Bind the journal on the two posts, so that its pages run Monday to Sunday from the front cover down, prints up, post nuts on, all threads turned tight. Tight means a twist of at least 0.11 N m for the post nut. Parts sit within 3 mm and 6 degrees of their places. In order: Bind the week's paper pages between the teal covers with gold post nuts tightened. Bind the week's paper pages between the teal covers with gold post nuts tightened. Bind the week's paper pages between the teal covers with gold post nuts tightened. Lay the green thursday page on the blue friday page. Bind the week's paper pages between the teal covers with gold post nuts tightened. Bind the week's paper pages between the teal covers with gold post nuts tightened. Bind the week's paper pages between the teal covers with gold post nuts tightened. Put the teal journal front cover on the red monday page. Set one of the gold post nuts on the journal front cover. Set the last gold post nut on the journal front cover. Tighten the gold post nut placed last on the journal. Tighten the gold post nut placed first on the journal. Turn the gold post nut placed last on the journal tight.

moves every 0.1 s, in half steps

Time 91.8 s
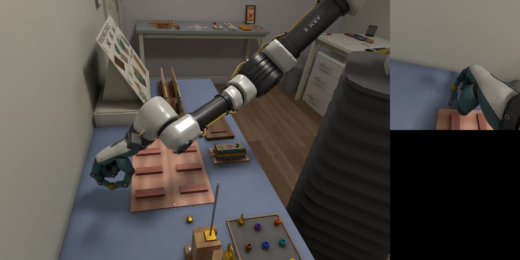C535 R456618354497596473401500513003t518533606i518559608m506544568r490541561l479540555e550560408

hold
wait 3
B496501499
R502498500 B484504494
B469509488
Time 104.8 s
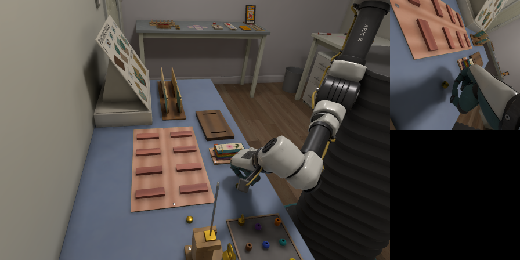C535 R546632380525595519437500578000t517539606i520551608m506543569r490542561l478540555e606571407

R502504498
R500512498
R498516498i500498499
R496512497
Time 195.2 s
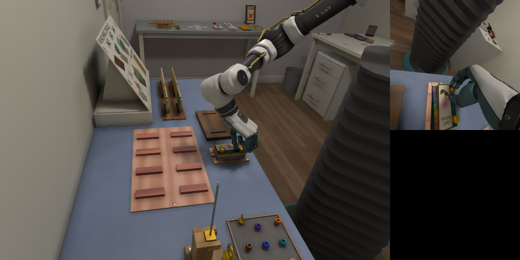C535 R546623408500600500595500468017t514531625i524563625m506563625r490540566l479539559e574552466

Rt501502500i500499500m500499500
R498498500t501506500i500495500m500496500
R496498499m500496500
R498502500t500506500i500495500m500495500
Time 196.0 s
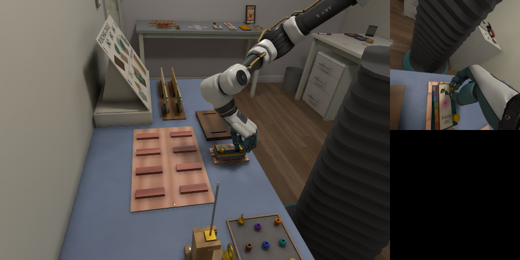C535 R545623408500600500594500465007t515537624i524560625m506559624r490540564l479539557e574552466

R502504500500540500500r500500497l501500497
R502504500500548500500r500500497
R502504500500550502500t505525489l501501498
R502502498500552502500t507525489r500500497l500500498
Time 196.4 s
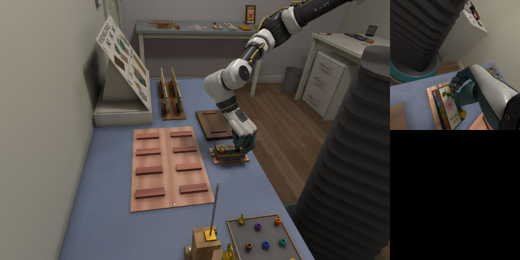C535 R546623409500600500576501436005t511538623i524558625m505559625r490540561l479540555e573545475

R500502498500552500500
R500502498498552500500t510525489i497487495r500501497l500500498
R500502498500552502500
R500502498500552502500
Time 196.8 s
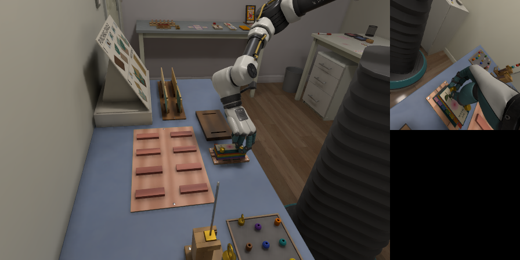C535 R546623409500600501548501412005t510539623i524558625m504559625r490541558l479540552e571535483

R500502498500550500500t512525489m501487494r500501499l500501499
R498502498500532500500
hold
Rt513525489r499501499l500501499
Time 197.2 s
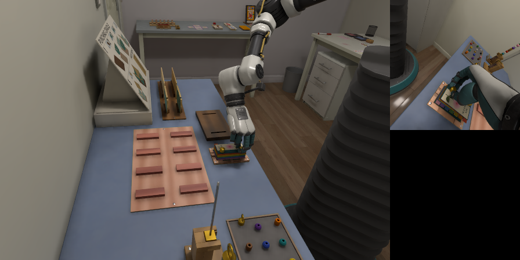C535 R546623409500600500531500405005t510538623i524558625m506559625r490542557l478541552e571530487

hold
Rt510519492i497490496m500490495r500501499
R500500498500498500500t503507498i499496499m500496499r501500500
R500498498500494500500t500499500i500501500m500501500l500499501
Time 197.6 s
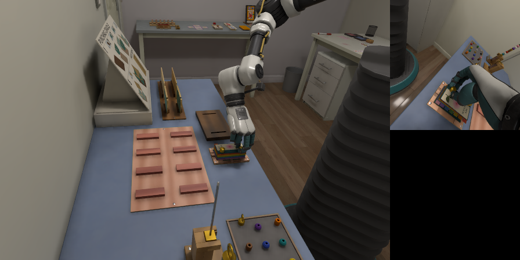C535 R546623409500600500533500405006t510537623i525558625m506560625r491542556l478542551e571530487

R501496496500492500500t500497500i500503500m500503500r500499501
R501492494500494500500t500496500i500504500m500504500
R501484494500494500500
R503478496500492500500t500499500m500500499
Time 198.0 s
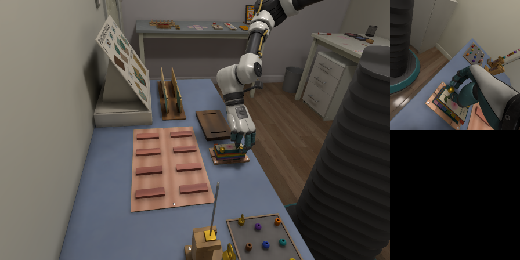C535 R546621408500600500538500407015t510533623i525563625m506564625r490541557l478541552e570529486

R502482498t502498500i499500500m500499500r500499503l501499503
Rt503497501r500499506
Rt504498500i499500500
Rt503499500r500499503l500500502
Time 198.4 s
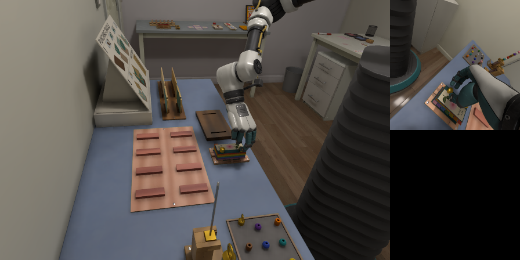C535 R546620408500600500539500408016t514531624i524563625m506563625r490540563l479540555e568526486

R500498498502494500500t502499500r500500502
R500498498502464500500r500500502l500500502
R503500496500432500500r500500502
R503500494500416500500r500500502l500500502
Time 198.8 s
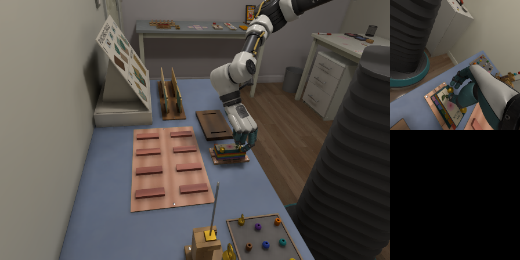C535 R546620408500600500567500426017t515530624i524563625m506563625r490540565l478540557e570534482

R501500496500410500500
R500500498502418500500l500500502
R502504498502444498500
R502508498502474498500
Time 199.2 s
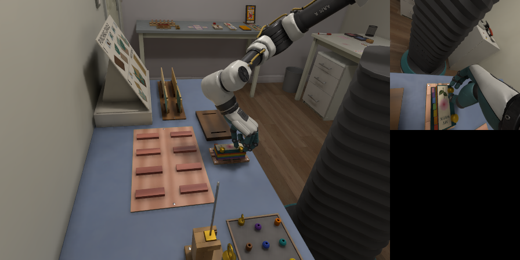C535 R546622408500600500594500466017t515530624i524563625m506563625r490540566l478540559e573550469

R500508500
R500506500
hold
hold
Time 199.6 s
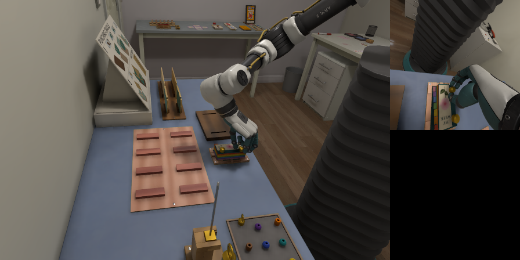C535 R546623408500600500595500468017t515530624i524563625m506563625r490540566l478540559e574553466

Rm500499500
R500498500t500504500i500496500m500495500
R498498502
R498500502i500495500m500495500
R500504500500500502500t500503501i500501500m501500500
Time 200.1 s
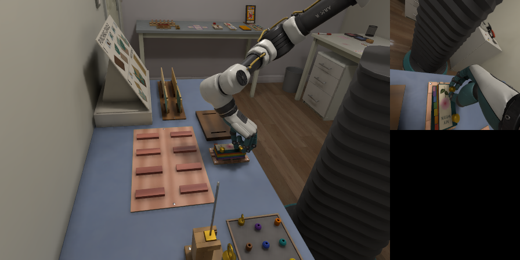C535 R545623408500600500595500468011t515534624i524561626m506559626r490540566l478540559e574553466

Rt500503500
R500504500500504500500t500504499i499496499m500496498
R500504500500522500500t501513495i498489497m499489495r500500498l501500498
R500504500500540500500t503523490i497484495m499485493r500500497
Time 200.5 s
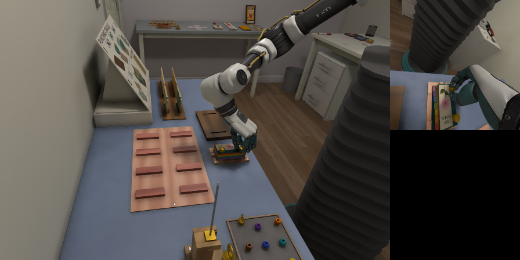C535 R545623408500600500592500462008t515536624i524560626m506558625r490540566l478540559e574551468

R500504500500548500500t504525489i497484494m499485493l501500497
R500504500500550500500m499486493r500500497
R500504500500552502500i497487495r500500497l500500498
R500502500500550502500t508524489r500500497l500500498
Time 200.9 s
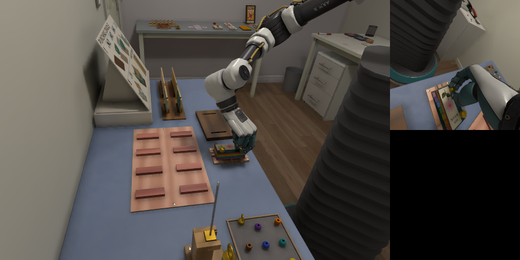C535 R546623409500600500574500432005t510537623i525557625m506558625r491540562l479540556e573543477

R500502500500540502500t510523489r500500497l500501498
R500502498500526500500
R500502498500520500500t511524490m499485492r499501497l500501498
R500502498500518502500
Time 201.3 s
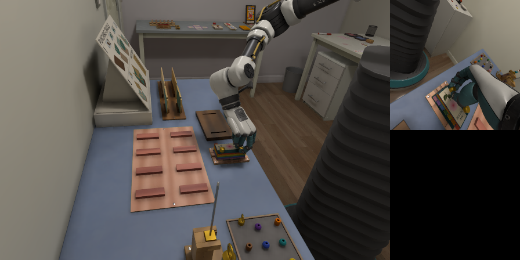C535 R546623409500600500557500418005t510537623i525557625m505558625r490540558l479541553e572537482

R500502500500518502500
R500502500502520502500t512524490m501486493r500501499l500501498
R502502498502532500500i496487495m501489495
R502504500502540500500
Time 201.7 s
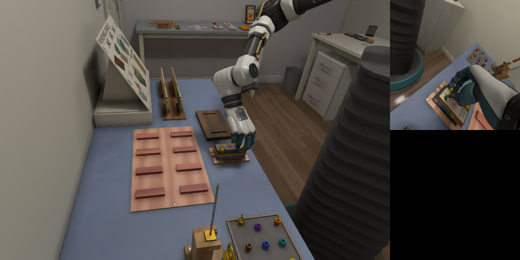C535 R546623409500600500543500410003t511538623i525557625m505556625r490541557l478542551e571533485

R502502500500530500500t513523490i495486494m500488494r500502499
hold
hold
hold
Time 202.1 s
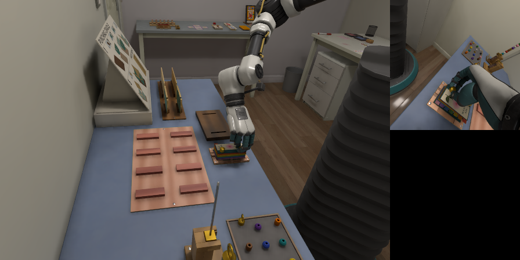C535 R546623409500600500531500405004t511538623i524558625m504555625r490543556l478542551e571530487

R500500500502498502500t507512496i498492497m501494497
R502498500502494502500t499500500i500499500m500501500
R502496498500492500500t499498500i500502500m500502500
R503492496500494500500t500496500i500503500m499504500
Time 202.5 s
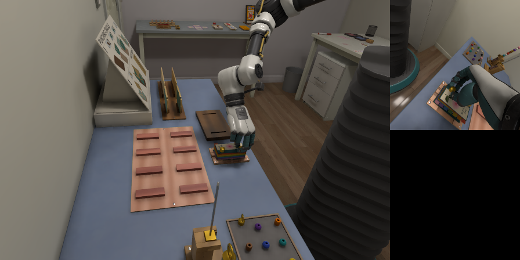C535 R546623409500600500535500406007t510536623i525560626m504557625r490543556l478542550e571530486

R501484494500494500500i500503500
R503478494500492500500
R503482496t501499500m501503500r500499502l500499501
Rt503498501i499500500r500496504l501498505
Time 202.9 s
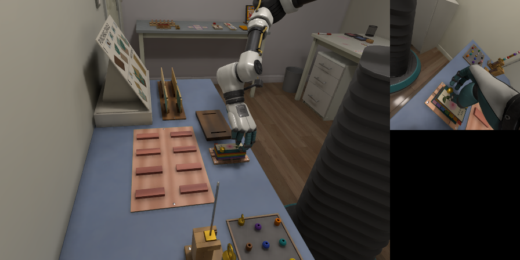C535 R546620408499600500539500408013t511533623i525563626m504561625r490543556l478542551e568526486

Rm502502500r500499505l500499504
Rt503498501r500499503l501498504
R500496498t502503501i500494500m501496501r500500506l501499505
R500488498502492500500
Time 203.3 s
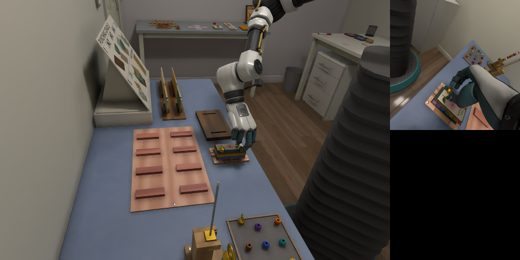C535 R546620408500600500539500408015t514532624i524562626m506562625r490540562l479539557e568526486

R500480498502482500500t501505500m500495500l500500503
R494484497500466500500t501504499i499497499m500497499l500500501
R487492495500452500500t501510497i499494498m500495498r500500498l500500498
R477498493500446498500t500502499i500498499m500498499r499500500l501500500
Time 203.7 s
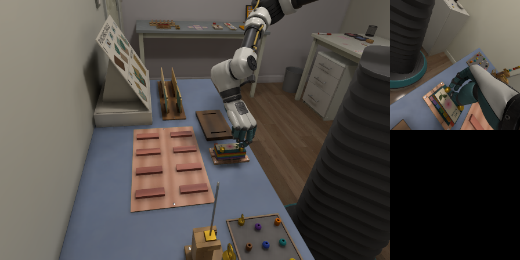C535 R544617408499600500559500420001t516539623i523555625m506556625r490540565l479539559e567529483

R467500491502446500500t500505498i500497499m500497498r500500499l500500499
R461500490502444500500t499496502i500503501m500502501r500500502l500500501
R459500492502444500500
R459502492502444500500r500500501
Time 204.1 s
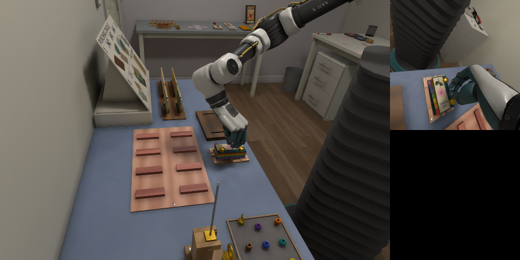C535 R536618407499600500587500450002t515538624i523555625m506556625r490540566l479539559e569547467

R463502493502444500500
R473500495502444500500
R482500497502448500500
R492498498502468500500
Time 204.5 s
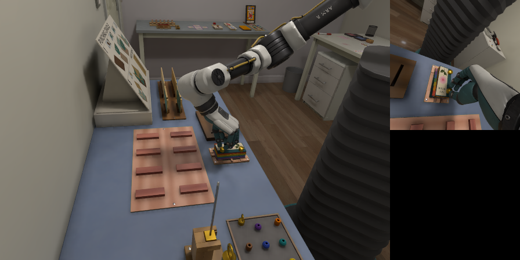C535 R530619405500600499599500488004t515537625i523556625m506556625r490540566l479539559e569555448

R500498502
hold
hold
hold
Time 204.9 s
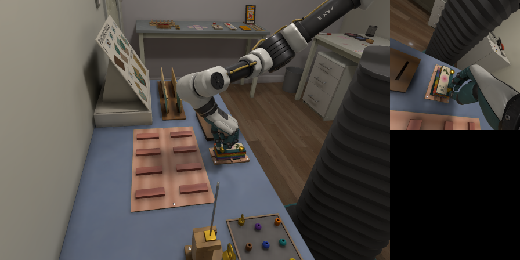C535 R529619405500600500600500493004t515537625i523556625m506556625r490540566l479539559e569556446

R502496498502500500500
R502500498
R502508498
R502512498500504500500
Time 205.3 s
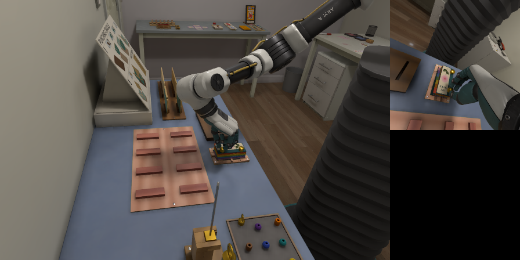C535 R530620405500600501600500493004t515537625i523556625m506556625r490540566l479539559e569556445

R502512500500512502500
R502512502500536502500
R500506502500570502500
R502506502500592500500t501500500
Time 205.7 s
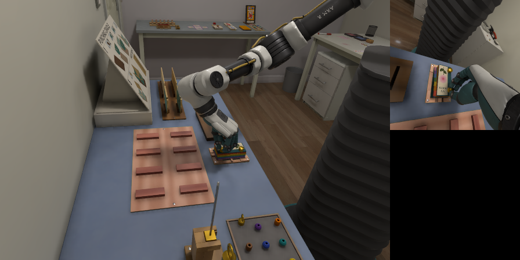C535 R530621405499600501594501467004t514537625i523556625m506556625r490540566l479539559e569554452

R502506502500596500500i501501501m501501501
R502506500500594500500
R502506500500588500500
R504506501498582502500i500503501
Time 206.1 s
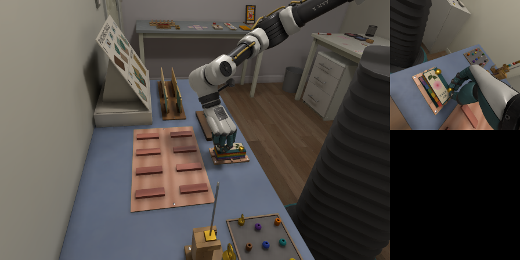C535 R530621405500600501553501416004t514536625i524555625m507557626r490540566l479539559e569543472

R504506501498574502500t502501499
R502506500500566500500
R502506500500560500500
R502506500500558502500t502502500i500504502m499500500
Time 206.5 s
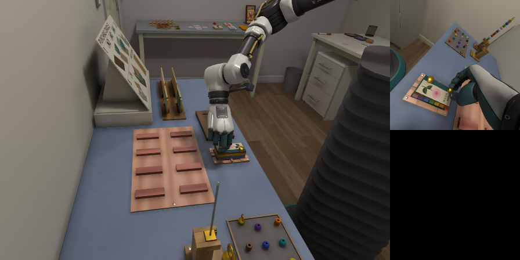C535 R530621405500600501507501400005t514536624i523555625m507557626r490540566l479539559e570534483

R502506500500558502500
R502506500500560500500t502503500i501505502
R502506500500560500500i501505501
R502506498500560500500i501506501
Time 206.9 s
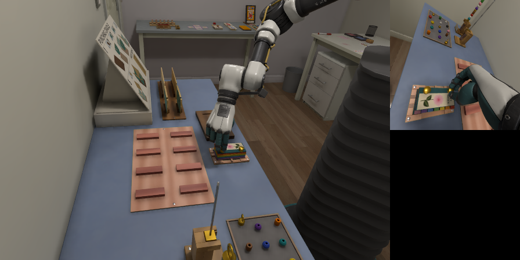C535 R530621406500600500466500406005t515536625i523555625m506557626r490540566l479539559e578537487

R502506498500568500500
R502506498502574500500t502503499
R502504498502580502500
R503504496500592502500i500499500
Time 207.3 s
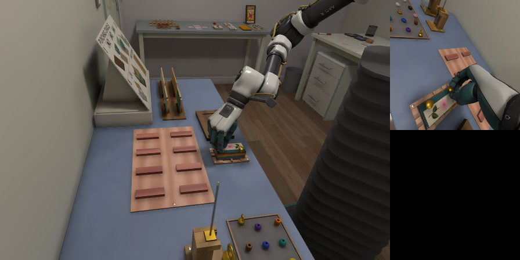C535 R530621406500600501423501436007t515537624i524561626m506557626r490540566l479539559e591550485

R503504496500602502500i500498500m501499499
R503504494500604502500t502503500i500497499
R501504494500602500500i500496499
R499504496500600500500i499496499
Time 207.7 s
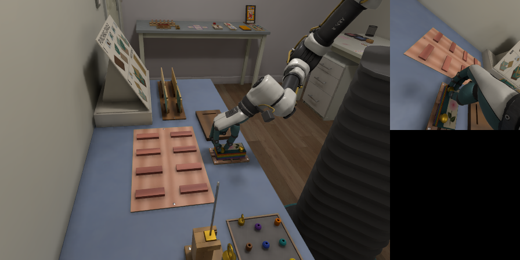C535 R530621406500600500400500504007t515536625i525560626m507557625r490540566l479539559e605567468

R499504496502600500500i499496499
R501504496502602500500m499500500
R499504496502608500500t503505499i499496499
R498506498502612500500t504505499
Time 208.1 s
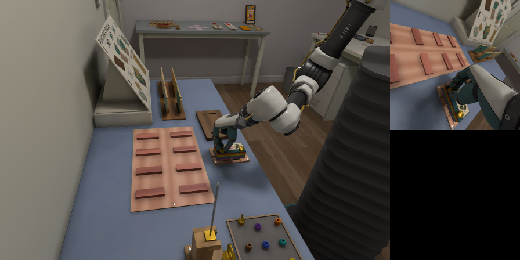C535 R530621405500600500429500571006t513536625i524558626m506557625r490540566l479539559e604574445

R498506498502606500500
R500504500502568500500t505506499
Ri499496498
R500504500500506500500t506506499
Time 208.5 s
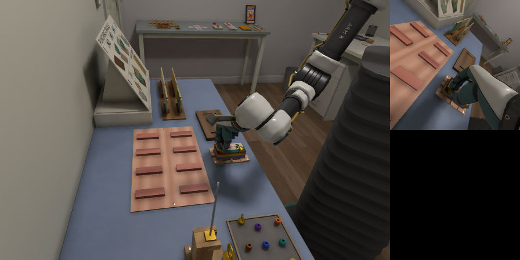C535 R530621405500600501472499596006t513536625i524557626m506557625r490540566l479539559e598573434

R500504500500502500500
Rm501499500
Rt506506498
hold
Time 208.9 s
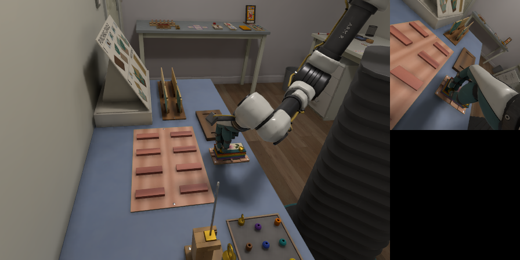C535 R530621405500600500472500596005t514536625i524557625m507557625r490540566l479539559e597573434

R498496500500496500500
R498486500500486500500
R500484500500454500500i500497499
R502488500500418500500i500500501
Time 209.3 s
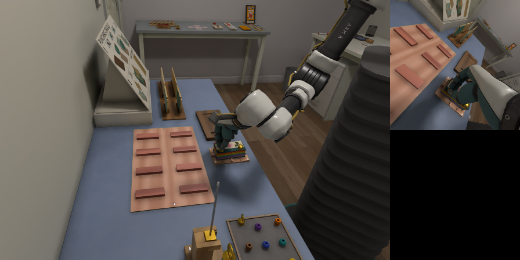C535 R530620405500600500458500591000t519541623i523554624m507557625r490540566l479539559e599574437

R506494501500396500500t498500500i500501501
R506496501500390502500t496497501i500502501
R504496501500388502500t496496501m499500500
R500498498500388500500
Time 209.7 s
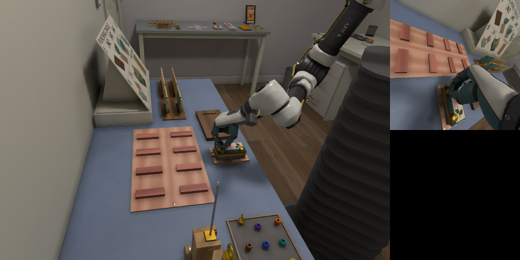C535 R530619406500600501406500535002t516539624i523556626m507556625r490540566l479539559e606572458

R500498498500392500500
R500498498500392500500
R500496498498390500500
R500496498498390498500
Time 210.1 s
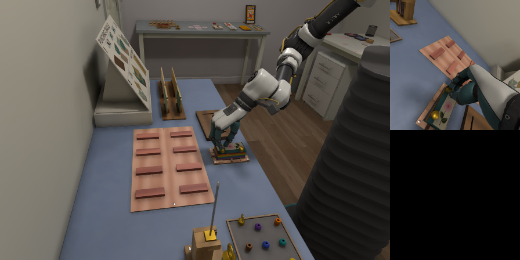C535 R530619406499600501410500457004t515538624i523556626m506556625r490540566l479539559e596556482

R500496498498404498500
R499494496498424500500
R499494496498432500500
R501496496500436498500
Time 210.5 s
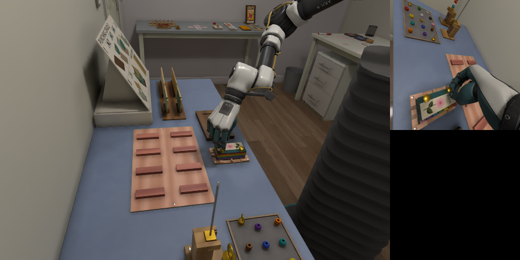C535 R530619405499600501446500416004t515538624i523556626m506556625r490540566l479539559e580538489

R500498498500442498500
R501496496500444500500
R500496498500444500500
R502498498502442500500
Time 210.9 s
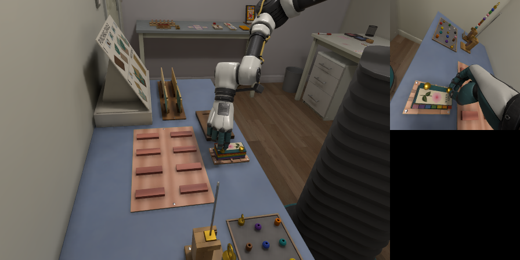C535 R530619405499600501491501400004t515538624i523556626m506556625r490540566l479539559e570530486

R502498498500442498500
R504498499500440498500
R502496498500428500500
R502496498500414500500
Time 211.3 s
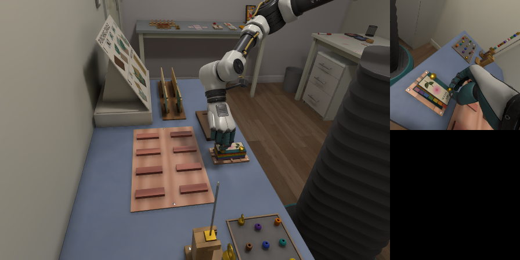C535 R530619406499600501537501407004t515537624i523556626m506556625r490540566l479539559e568536479

R503498496500406498500
R503498496502402498500
R500498498502396498500
R500500500502392500500
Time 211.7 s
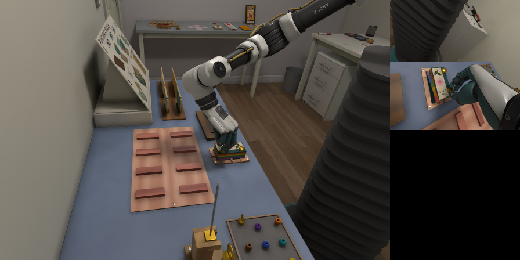C535 R530619405500600500589500454004t515537624i523556626m506556625r490540566l479539559e568550459

R502500498502410500500
R502498498504454501500
hold
hold
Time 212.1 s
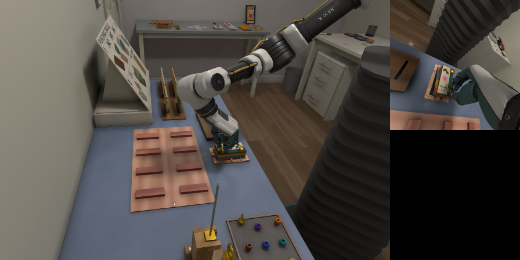C535 R530619405500600500600500493004t515537624i523556626m506556625r490540566l479539559e569556445

R502496502
R502498500500500500500
R502506502
R502510502500504500500
